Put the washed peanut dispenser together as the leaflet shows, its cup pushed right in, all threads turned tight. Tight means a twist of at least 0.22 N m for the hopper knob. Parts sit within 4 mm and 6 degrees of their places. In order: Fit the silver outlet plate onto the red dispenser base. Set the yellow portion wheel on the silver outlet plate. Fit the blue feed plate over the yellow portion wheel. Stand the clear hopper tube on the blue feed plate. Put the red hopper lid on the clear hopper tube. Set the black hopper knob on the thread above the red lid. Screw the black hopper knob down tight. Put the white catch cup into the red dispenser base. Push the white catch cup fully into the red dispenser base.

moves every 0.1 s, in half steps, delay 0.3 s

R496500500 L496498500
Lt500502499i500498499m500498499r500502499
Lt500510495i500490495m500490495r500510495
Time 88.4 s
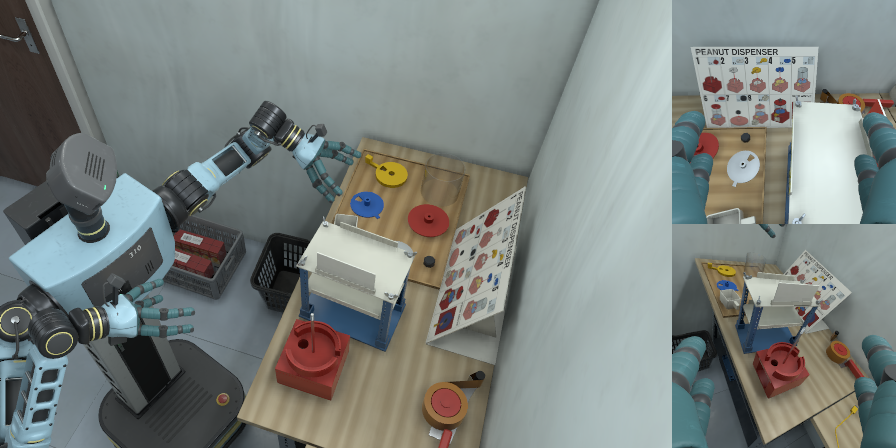C551 R422756403576541550564468430112t519434631i519566631m481566631r481434631e353794338 L508760497581550469464499407112t519566631i519434631m481434631r481566631e444794554

Lt500520489i500480489m500480489r500520489
Lt500524484i500475484m500475484r500525484
Lt500519486i500480485m500480485r500520485
Li500488490m500488490r500512490
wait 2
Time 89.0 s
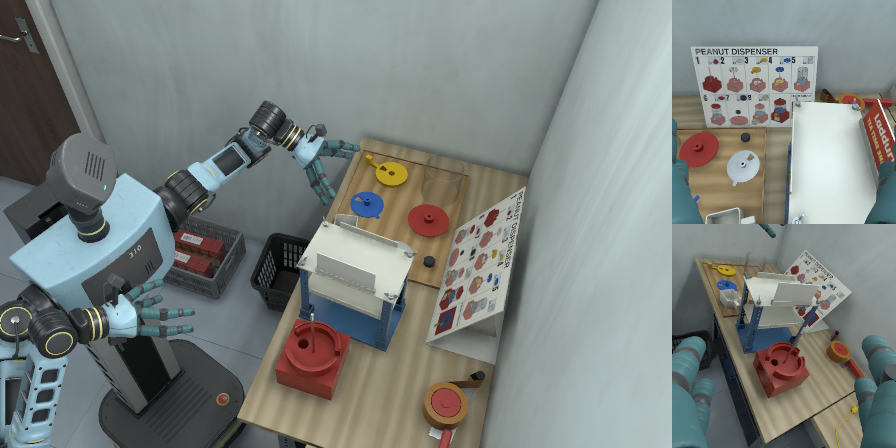C551 R422756403576541550564468430112t519434631i519566631m481566631r481434631e353794338 L508760497580551469464499407112t519587619i519414620m481414620r481586620e444794554

hold
R498494499 L498496499
R497486501e500488500 L498486499e500488500
R497472501e500474500 L497472501e500474500
R497458501e500460500 L497456501e500458500
R496444500e503446499 L496444500e502446501
R496434500e507438499 L496434500e507438499
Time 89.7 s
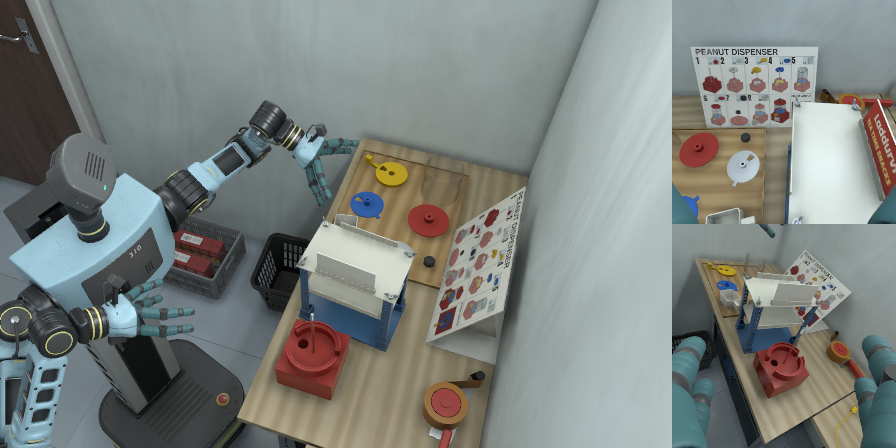C551 R422755403576541550564468430112t519434631i519566631m481566631r481434631e353793338 L508760497580551469464499407112t519594613i519407614m481407614r481593614e444793554

R496440498e504444500 L496438500e504442500
R498444499e502448501 L497442501e503446499
R497444501e500446500 L497442501e500444500
R496442500e500444500 L496442500e500444500
R496442500e500444500 L496442500e500444500
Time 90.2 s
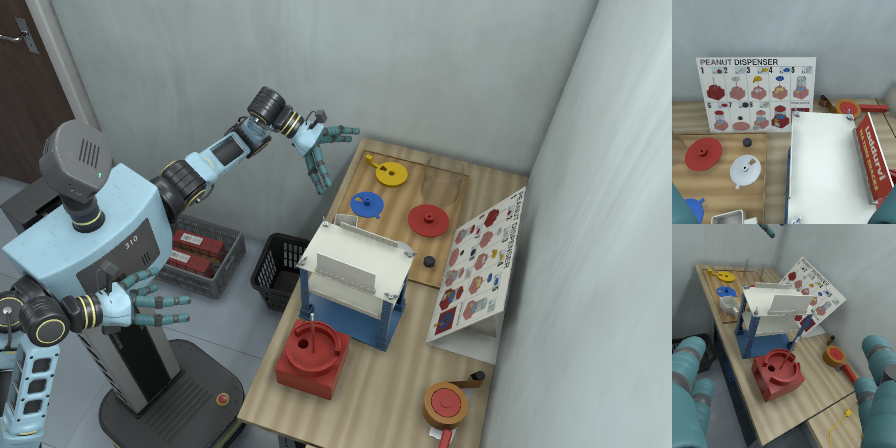C551 R422744403576541550564468430112t519434631i519566631m481566631r481434631e354783338 L508749497580551469464499407112t519594613i519407614m481407614r481593614e444783554

R496444500e498446499 L496442498e500444500
R496446500e498446499 L498444499e500444500
R497448501e500448500 L498446499e500446500
R497448501e500450500 L496448500e499448502
R496448500e500450500 L496446500e500448500
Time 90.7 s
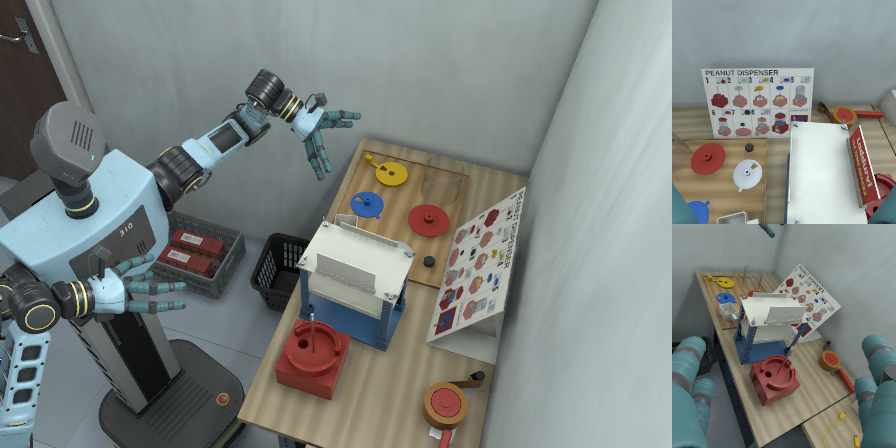C551 R422733403576541550564468430112t519434631i519566631m481566631r481434631e354771338 L508737497580551469464499407112t519594613i519407614m481407614r481593614e445771554

R496448500e500448500 L496446500e500448500
R496450500e497450501 L496448500e500450500
R496452500e496452500 L496452500e496452500
R496460500e493460501 L496460500e493458501
R496474500e493472501 L497472501e495472502
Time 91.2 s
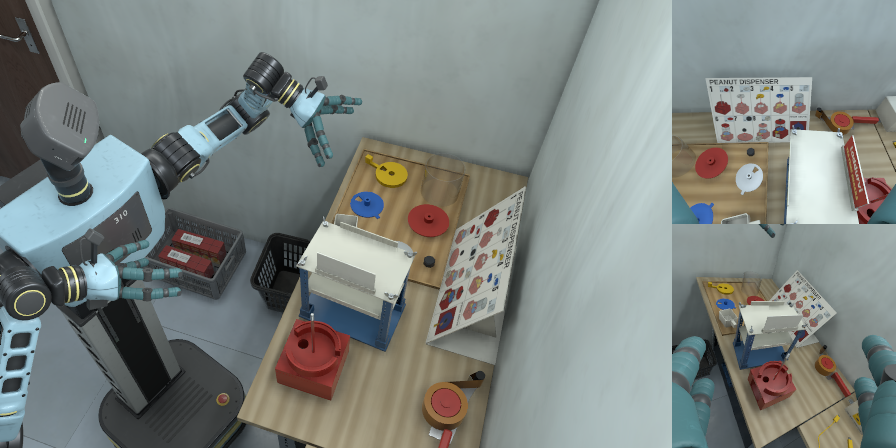C551 R422722403576541550564468430112t519434631i519566631m481566631r481434631e354760338 L508726497580551469464499407112t519594613i519407614m481407614r481593614e445760554

L497486501
R498494499
R498496499
hold
hold
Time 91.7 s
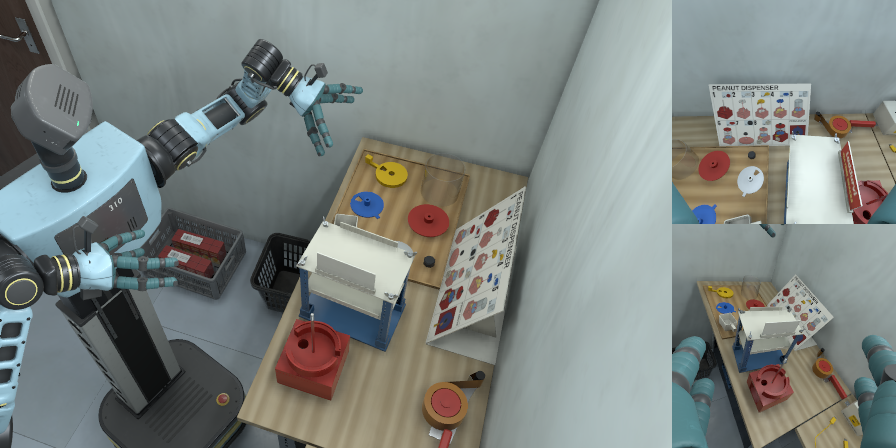C551 R422715403576541550564468430112t519434631i519566631m481566631r481434631e353753338 L508719497581550469464499407112t519594613i519407614m481407614r481593614e444753554

hold
hold
B500505501
B499515502
B499526503
B498535504
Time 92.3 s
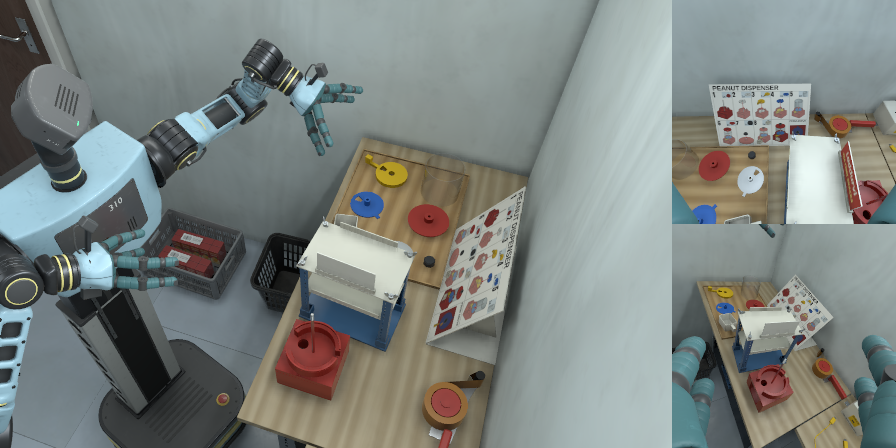C551 R422715403576541550564468430112t519434631i519566631m481566631r481434631e353753338 L508719497580551469464499407112t519594613i519407614m481407614r481593614e444753554

B498543505
B497549506
B497553506
B497555506
B497555506
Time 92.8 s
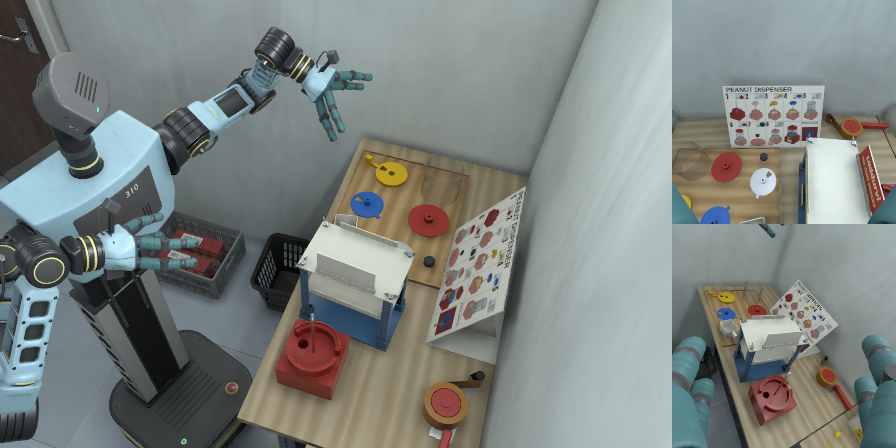C551 R431715416575541551565468431112t519434631i519566631m481566631r481434631e363752350 L516719511581551470466499406112t519594613i519407614m481407614r481593614e451753568

B497553506
B497549506
B498542505
B498534504
B499525503
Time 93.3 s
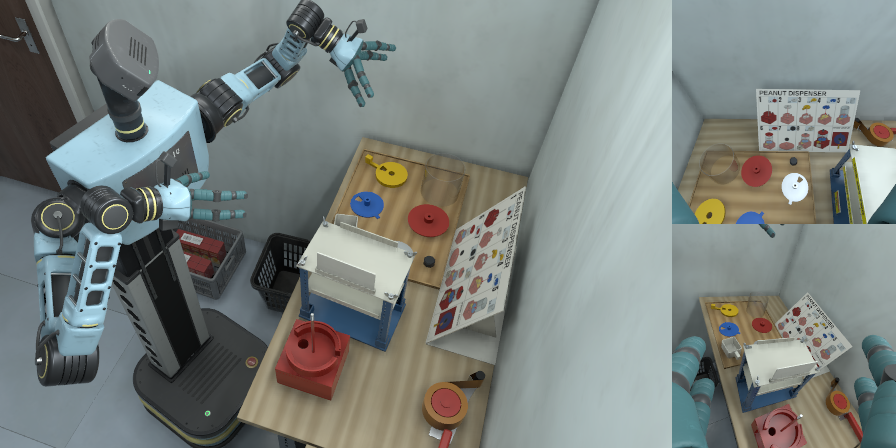C551 R449715443574541553566468432112t519434631i519566631m481566631r481434631e382753375 L531719540582551472468499405112t519594613i519407614m481407614r481593614e465753595

B499515502
hold
hold
hold
hold
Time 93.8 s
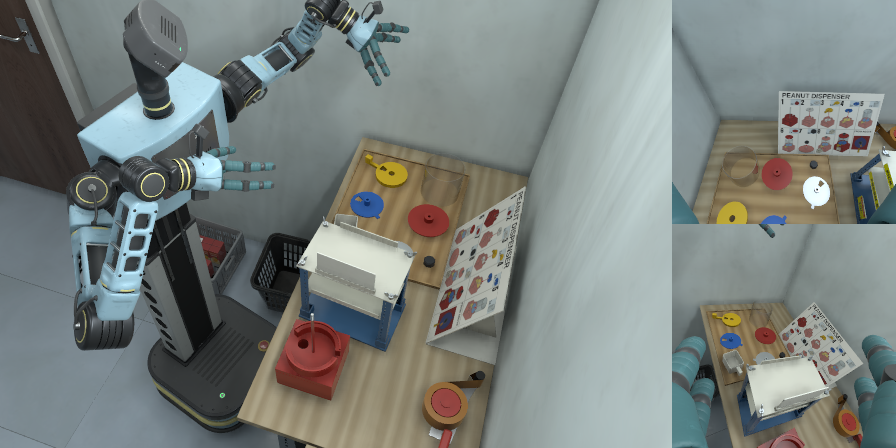C551 R459715459573541554567468433112t519434631i519566631m481566631r481434631e392753389 L540719557582551473469499405112t519594613i519407614m481407614r481593614e473752610

hold
hold
L497500501497500501500
L494502486489502503500
L491508469476506508500
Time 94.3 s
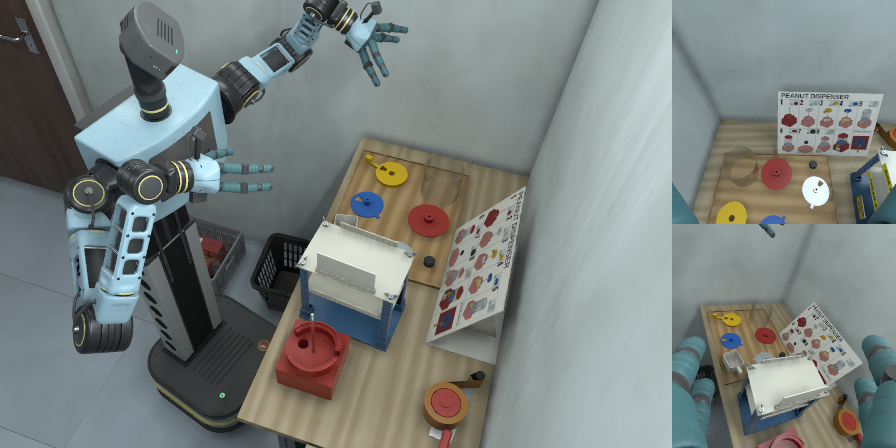C551 R458715458573541554567468433112t519434631i519566631m481566631r481434631e393753389 L539719555582551473469499405112t519594613i519407614m481407614r481593614e472753610

L488514449458510517500
L485520429439512527500
L477522414419516539500e487526498
L466516399397518555500e483532498
L455504391379518573500e479538496
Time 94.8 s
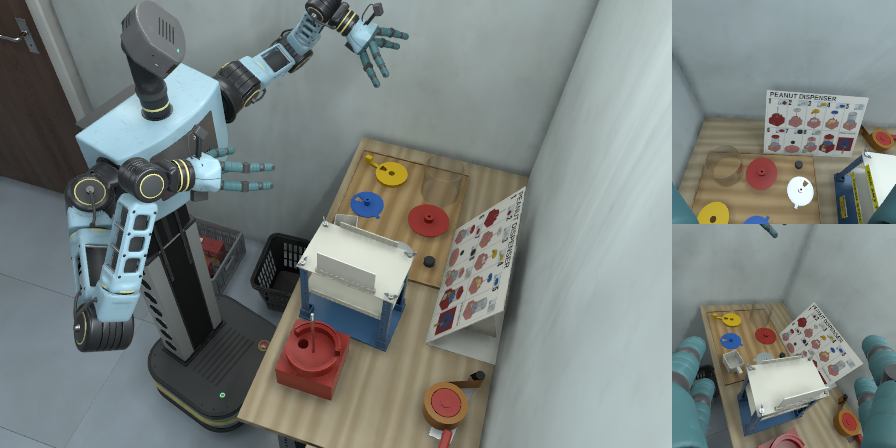C551 R458715458573541554567468433112t519434631i519566631m481566631r481434631e393753389 L539721552579550465467487407112t519594613i519407614m481407614r481593614e472754610

L444484390363518596500e480546492
L439460401348522620500e477552488
L445436422338526644500e476556485
L462416456331532667500e473560482
L491406495324540688500e472562476
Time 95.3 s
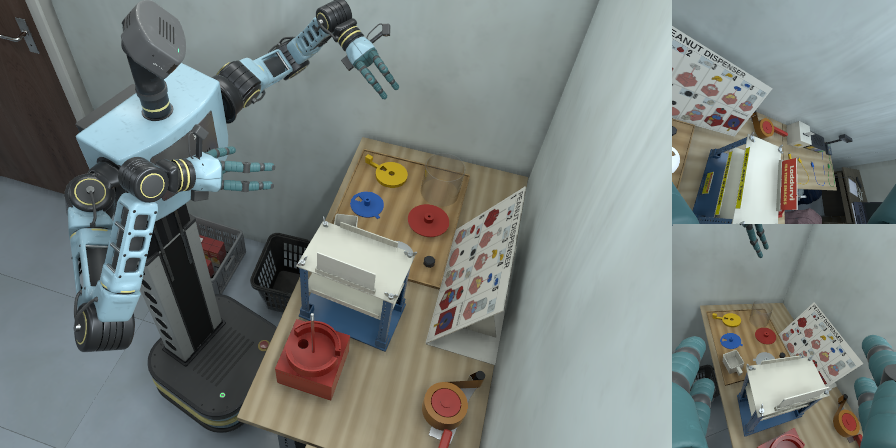C551 R459715458573541554567468433112t519434631i519566631m481566631r481434631e393753389 L532723531554537424480418446112t519594613i519407614m481407614r481593614e469761609

L528412537321552705500
L571440572317564716500
L612488596312574721500
L643552603306580720500
L654622590303580716500
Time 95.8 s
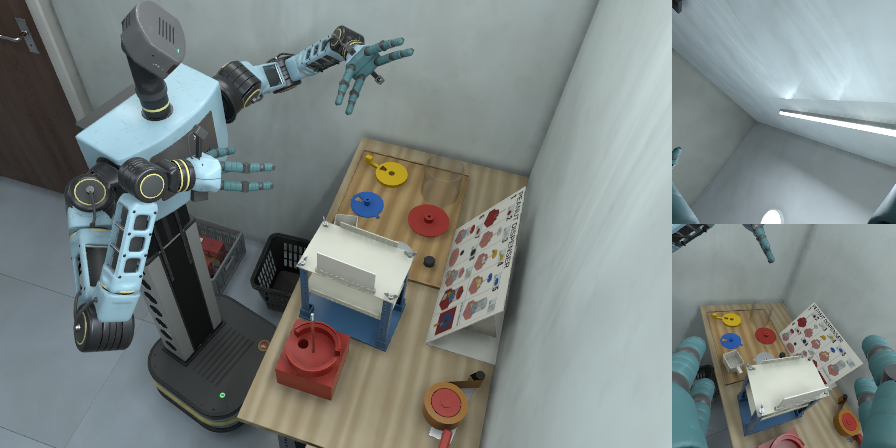C551 R458715458573541554567468433112t519434631i519566631m481566631r481434631e393753389 L526706522527471408580454539112t519594613i519407614m481407614r481593614e464772606

L646690562302576711500e467564450
L618742520303568704500e467558451
L575774476311556697500e468550452
L536788456351526680500e471542456
L505788464420500652500e476534463
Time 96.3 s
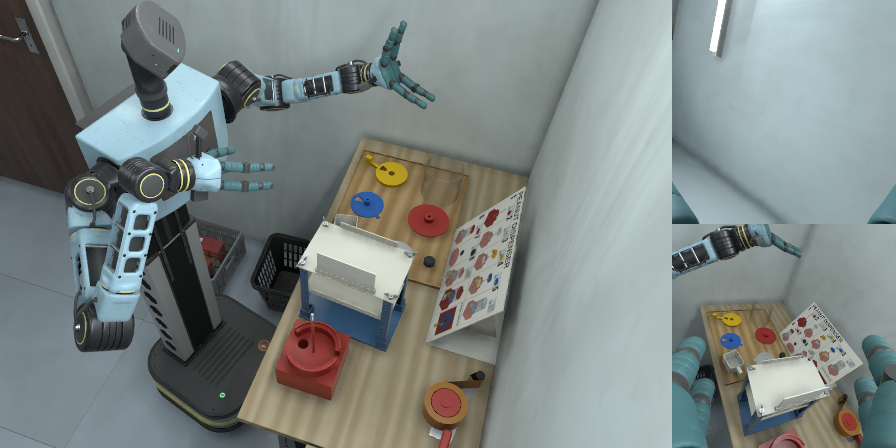C551 R458715458573541554567468433112t519434631i519566631m481566631r481434631e393753389 L554716541571446455528581448112t519594613i519407614m481407614r481593614e457785598

L480770483482490626500e482526470
L458744499518492604500e486518475
L445708510536498588500e490514479
L440670516539504572500e493510483
L443632520536508557500e497508487
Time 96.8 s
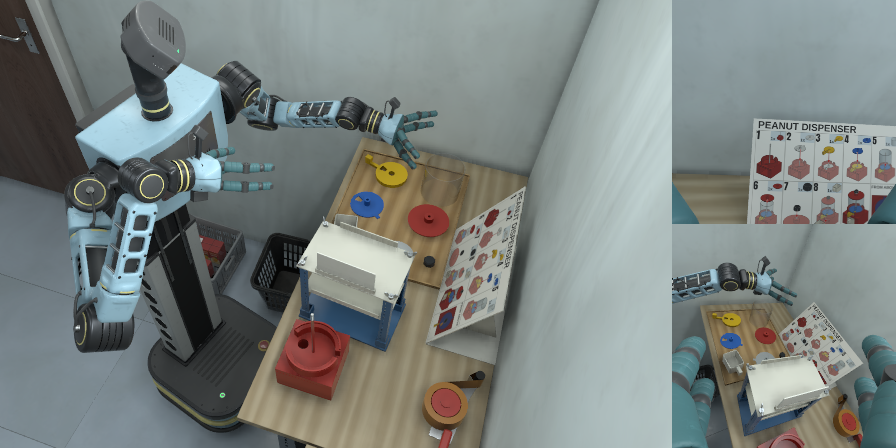C551 R458715458573541554567468433112t519434631i519566631m481566631r481434631e393753389 L564775537592517465466490406112t519594613i519407614m481407614r481593614e450794590

L451596517530508542500e497506492
L462562512521506529500e501504494
L477534506511504517500
hold
hold
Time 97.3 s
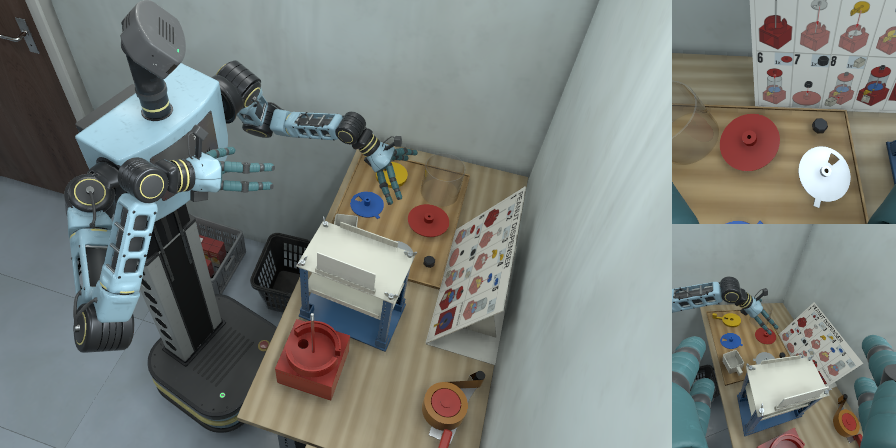C551 R458715458573541554567468433112t519434631i519566631m481566631r481434631e392753389 L553811540571566475469497405112t519594613i519407614m481407614r481593614e448796586

hold
hold
hold
hold
L497496501
hold
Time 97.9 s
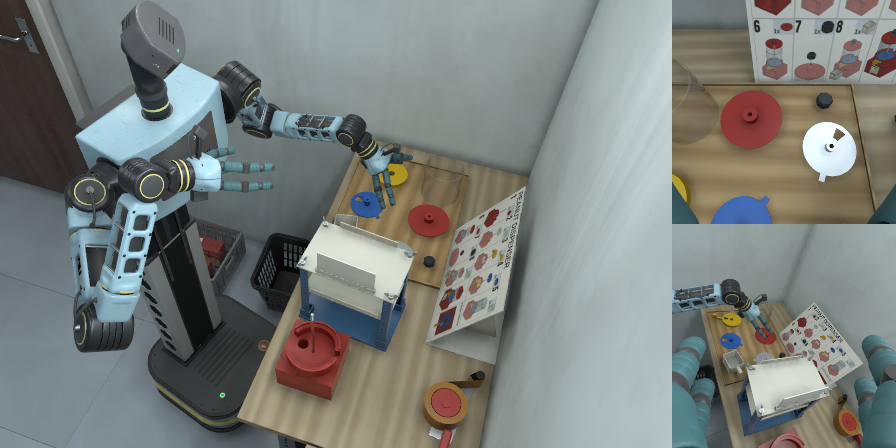C551 R458715458573541554567468433112t519434631i519566631m481566631r481434631e393753389 L550815541565572477467500406112t519594613i519407614m481407614r481593614e448796586

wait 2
R477500484500502500500 L496502495500498500500t500491506i500509506m500509506r500491506
R455500465500506500500 L496508491t500487509i500513509m500513509r500487509
R426500444500508500500 L496512487501496503500t500487508i500513508m500513508r500487508
R408500430500510500500 L495514484501494503500t500488508i500512508m500512508r500488508
R396500422500512500500e411538503 L496516482500492504500t500489507i500510507m500510507r500490507
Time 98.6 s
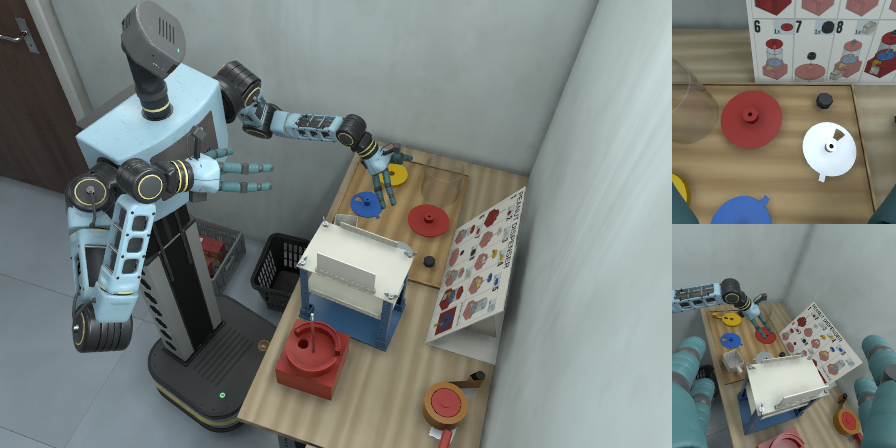C551 R457715457574541554567468433112t519434631i519566631m481566631r481434631e392753389 L550816540565572477467500405112t519589617i519410616m481410616r481590616e448796586

R393500420499512502500e429544511 L497518480500490504500t500487508i500513508m500513508r500487508
R393500420497512501500 L498522479500490504500t500487506i500514507m500514507r500486507
R395502419497512501500 L499524475500488504500t500488503i500515504m500515504r500485504
R395502419499514502500 L500528473500488504500t500489501i500513502m500513502r500487502
R394502418499514502500e452528516 L499528472500488504500t500488500i500513500m500513500r500487500
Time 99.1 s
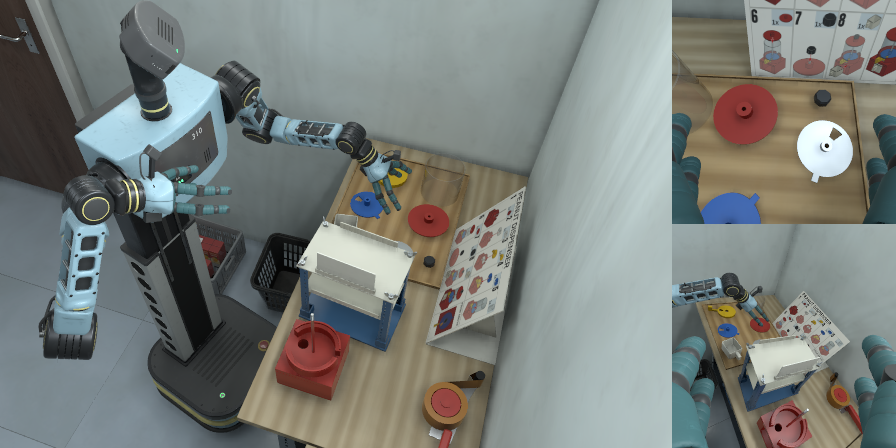C551 R438714442578540548561468428112t519434631i519566631m481566631r481434631e375759389 L550819537565574481472499404112t519570629i519428628m481428628r481572628e449798582

R392502417499514502500e431518516 L497530471500488504500t500488500i500512500m500512500r500488500
R391500419499512502500e414510519 L496530473500488504500t500488500i500512500m500512500r500488500
R393500420499512502500e412504522 L496530473500486504500t500488500i500512500m500512500r500488500
R399498425499512502500e416500524 L499530472501486503500t500488500i500512500m500512500r500488500
R414498435499510502500e431496521 L499530472503486504500t500488500i500512500m500512500r500488500
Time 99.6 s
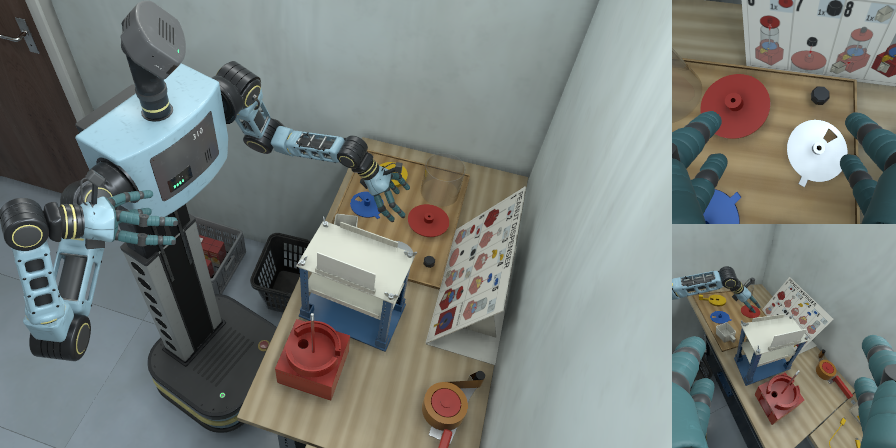C551 R417715424582540540554468422112t519434631i519566631m481566631r481434631e366768393 L550825531563576486481498402088t519551631i519447631m481447631r481553631e450801576

R431498451499508502500e446494517 L500530473503488504500t500488500i500512500m500512500r500488500
R455500470e468494510 L499532475500488504500t500488500i500512500m500512500r500488500
R476500485 L499532475500488504500t500489500i500512500m500512500r500488500
R490500497497502501500 L499532475500486504500t500495500i500511500m500511500r500489500
L501530476501486503500t500496500i500505500m500505500r500495500
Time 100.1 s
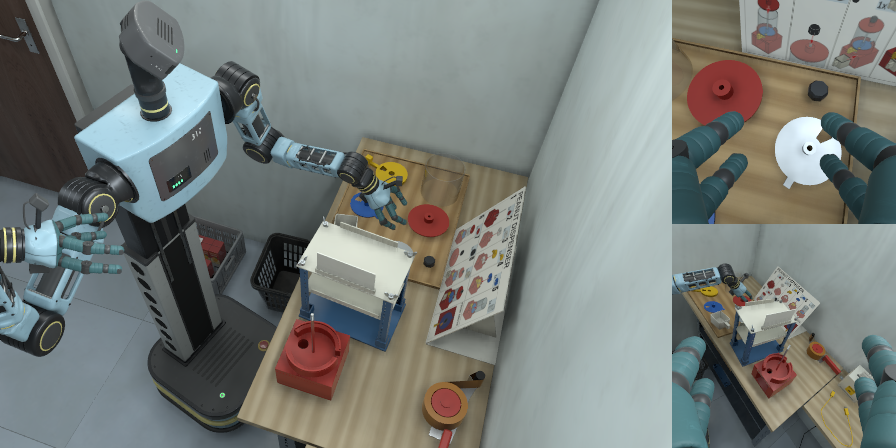C551 R399714410585540535548468418112t519434631i519566631m481566631r481434631e351768397 L550832525562578493490499400053t519533631i519464631m481464631r481536631e451803568

L500532478501486503500
L500530478501488503500t500494498i500507498m500507498r500493498
R498498504 L499530479501488503500t500499500i500501500m500501500r500499500
L500526482499488502500i500501500m500501500r500499500
L501526485499490502500
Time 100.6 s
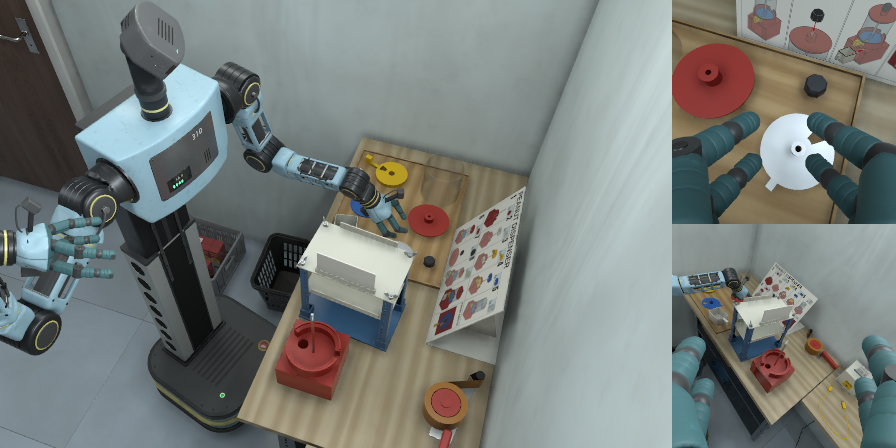C551 R397715409585541533547467418112t519434631i519566631m481566631r481434631e349768398 L550838520561580500500499400033t519524631i519475631m481475631r481525631e452804561

L500524487500492500500
L501522489500492500500
L500520491500492500500
L501518494
L502516496501494503500
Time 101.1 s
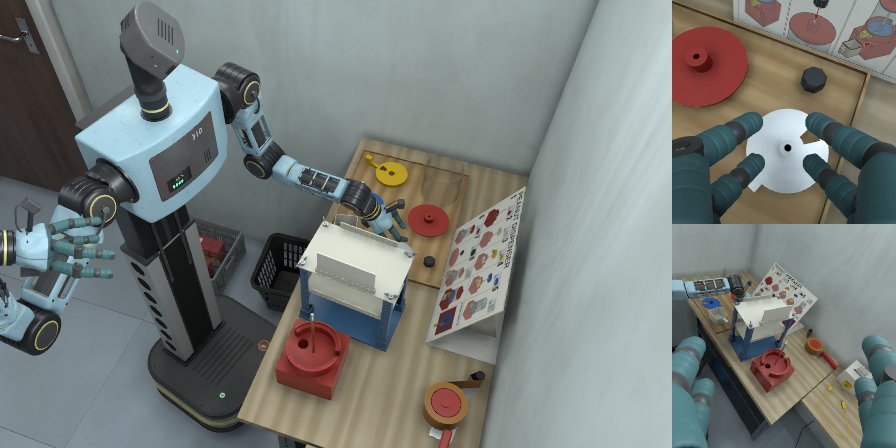C551 R397715409585541533547467418112t519434631i519566631m481566631r481434631e349768398 L550844516559580504507500400030t519523631i519477631m481477631r481523631e453805555

hold
hold
hold
hold
hold
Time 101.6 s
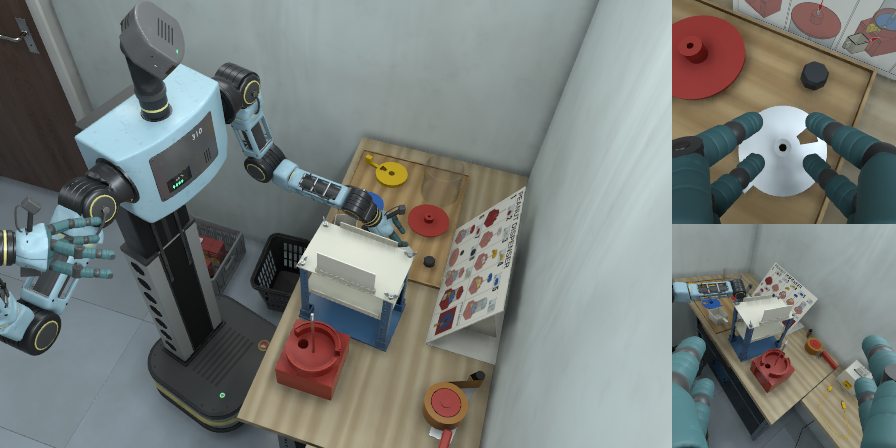C551 R397715409585541533547467418112t519434631i519566631m481566631r481434631e349768398 L551847515558581507512500401030t519523631i519477631m481477631r481523631e453805551

hold
L501500503
R499498506
L500502504
L500500504
Le504498506
R498498504
hold
L501504503
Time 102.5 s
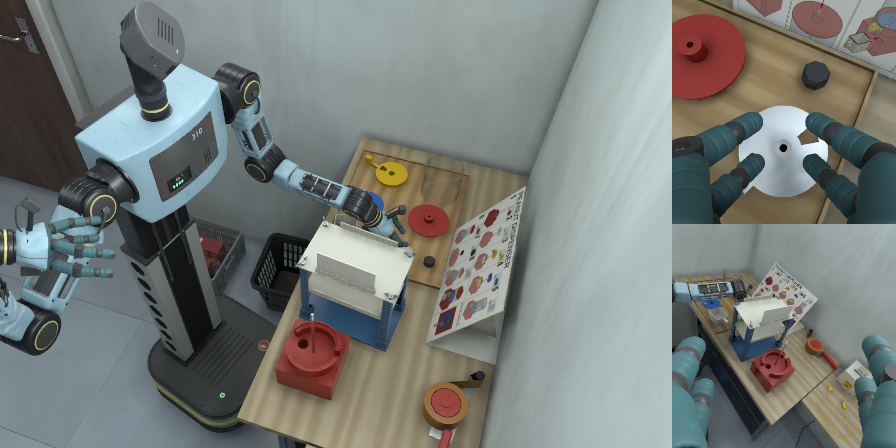C551 R397714409585541533547467418112t519434631i519566631m481566631r481434631e349768398 L551848515558581507512500401030t519523631i519477631m481477631r481523631e454805551

L507524504
L512544506
L517558506
L517560506
L513550505
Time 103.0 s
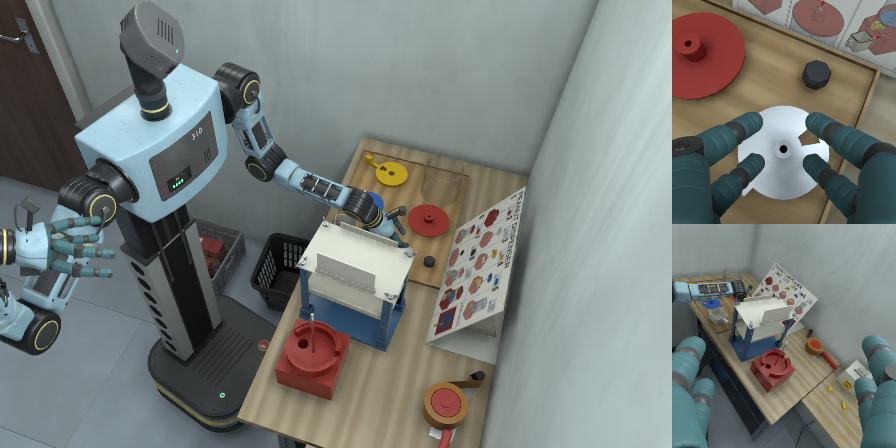C551 R397714409585541533547467418112t519434631i519566631m481566631r481434631e349768398 L551850515558581507512500401030t519523631i519477631m481477631r481523631e454805552

L509536505
L505520503
L501510503
hold
Lt500495500i500505500m500505500r500495500
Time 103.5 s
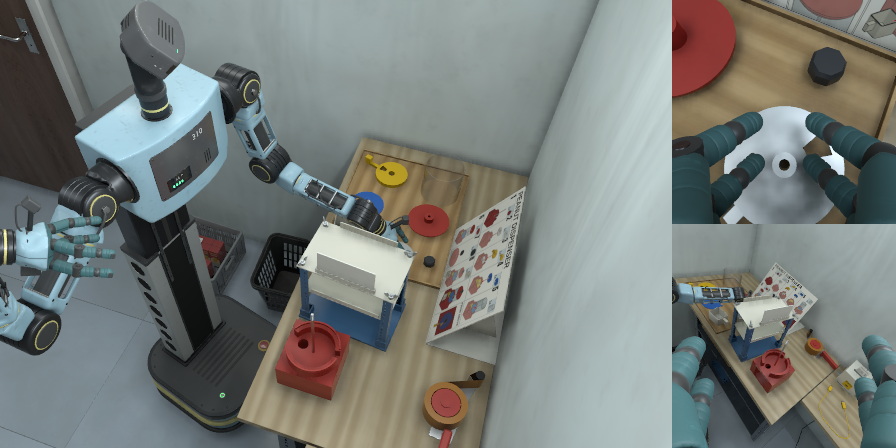C551 R397714409585541533547467418112t519434631i519566631m481566631r481434631e349768398 L554860516558581507512500401030t519523631i519477631m481477631r481523631e457804550

hold
Lt500495500
Lt500495500i500505500m500505500r500495500
Lt500495500i500505500m500505500r500495500
Lt500495500i500505500m500505500r500495500
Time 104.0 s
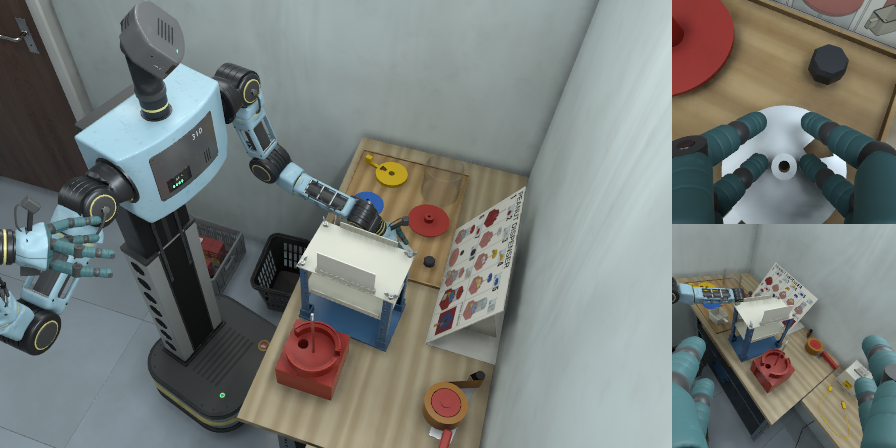C551 R397714409585541533547467418112t519434631i519566631m481566631r481434631e349768398 L555861516558581507512500401023t519519631i519480631m481480631r481520631e457804550

Lt500495500i500505500m500499500r500498500
Lt500495500i500505500m500499500r500501500
Lt500495500i500505500
Lt500495500i500505500
Lt500495500i500505500m500501500
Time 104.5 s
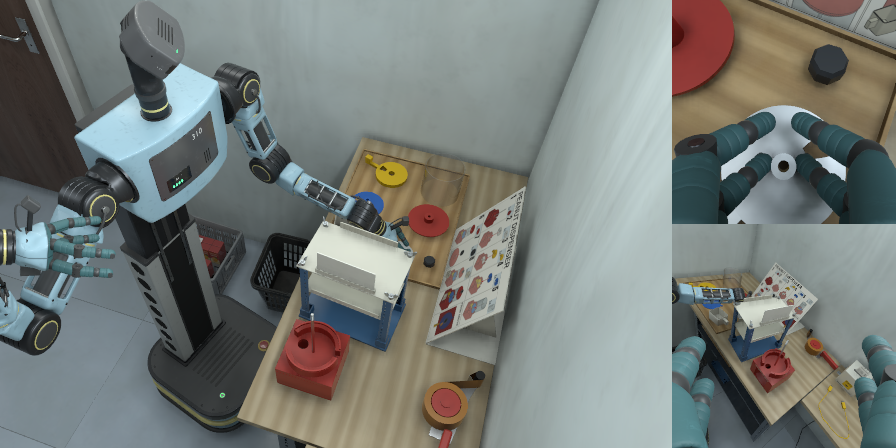C551 R397714409585541533547467418112t519434631i519566631m481566631r481434631e349768398 L555861516558581507512500401009t519512631i519487631m481483631r481516631e457804550

Lt500496500i500505500
Lt500499499i500501499m500502499r500498499
Lt500497498i500505497m500507498r500493498
L499498502i500504497m500506498r500494498
L499486502t500494497i500509495m500511496r500489496
L499474502t500498499i500503499m500505499r500495499
L499476502i500503499
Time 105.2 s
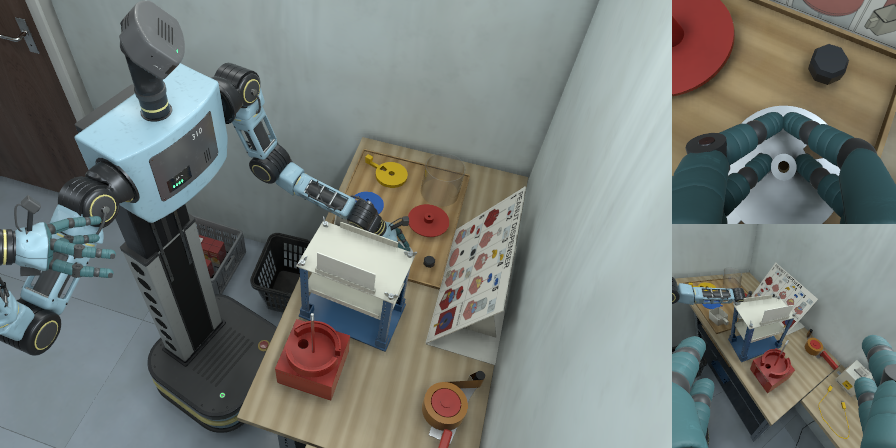C551 R397714409585541533547467418112t519434631i519566631m481566631r481434631e349768398 L555861516558581507512500401000t519506631i519493630m481484631r481516631e457804550

Lm500504499r500496499
hold
hold
L501498503
hold
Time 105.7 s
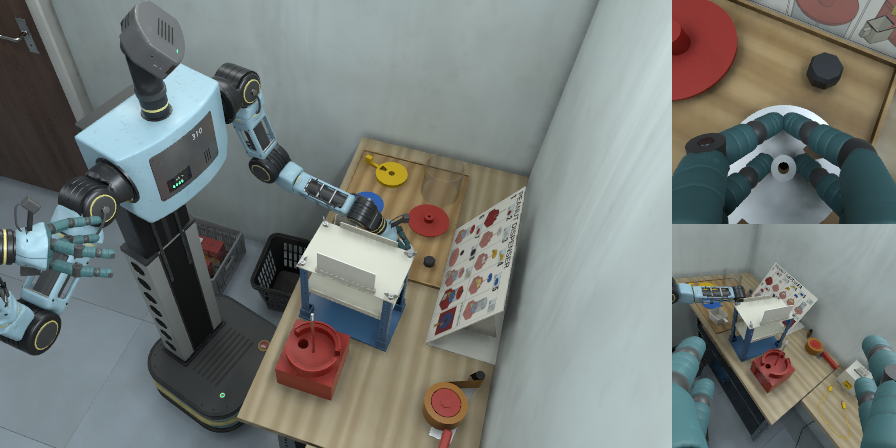C551 R397714409585541533547467418112t519434631i519566631m481566631r481434631e349768398 L554858516558581507512500401000t519506630i519493630m481484631r481516631e457804550

hold
L496494507500516500500t500499501i500502501m500502501r500498501e500500531
L496488512500534500500i500503501m500502501
L494486517498546499500m500503501r500498501
L492488520498550499500m500504501r500496501
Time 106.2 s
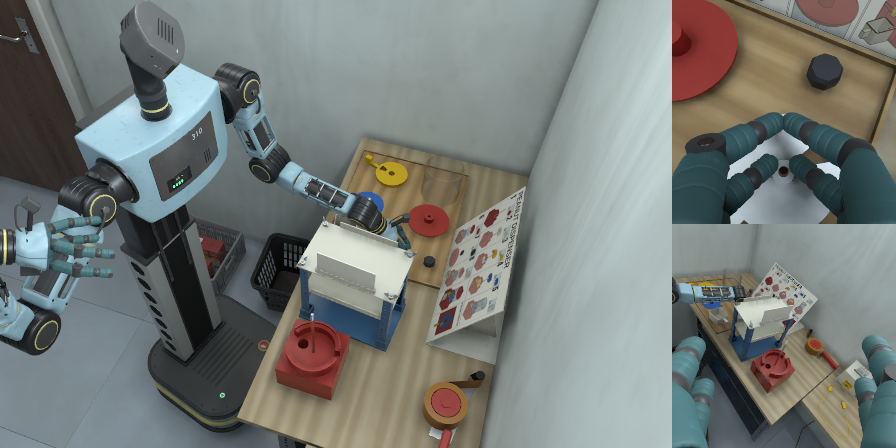C551 R397714409585541533547467418112t519434631i519566631m481566631r481434631e349768398 L555857516558581507512500401000t519506630i519493630m481488630r481512630e457804550

L492488520498552499500t500498499m500504500r500496500
L493490521500552500500i500503499m500505500r500495500
L493492521500552500500t500496498i500505498m500503499r500498499
L493492523500552500500t500494498i500508497m500505498r500496498
L492494525500552500500e524464580
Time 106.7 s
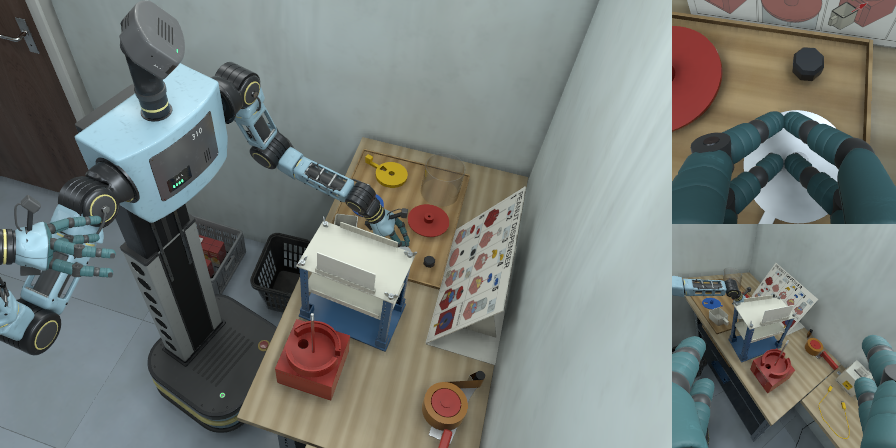C551 R397714409585541533547467418112t519434631i519566631m481566631r481434631e349768398 L553855518558581488480500402000t519506632i519493632m481492631r481508631e456803563

L492494525500552500500t500495498m500504498e529458575
L492494525500550500500
L493494523499550502500t500496498
L493496523499552502500
L493496523499552502500i500507496
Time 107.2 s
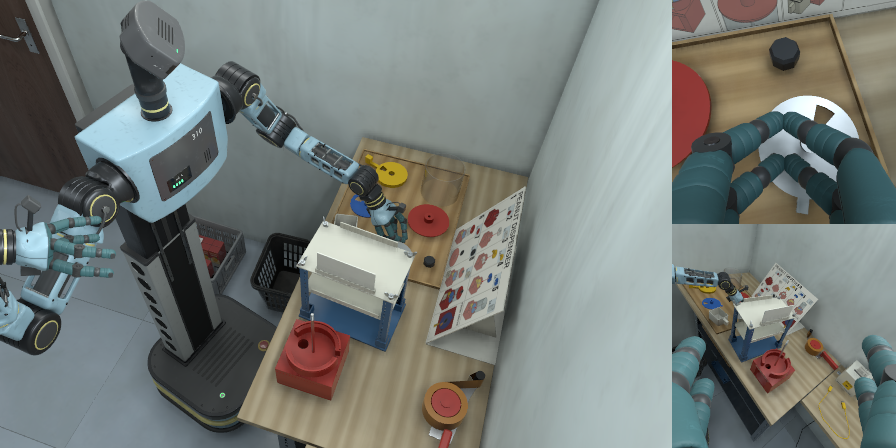C551 R397714409585541533547467418112t519434631i519566631m481566631r481434631e349768398 L552854522550581469445501416000t519505632i519493632m481494631r481507631e460797579

L493496523500552500500t500497498i500506497
L493496523498552499500
L493496523498552499500i500506497
L493496521498552499500
L493498521500552500500
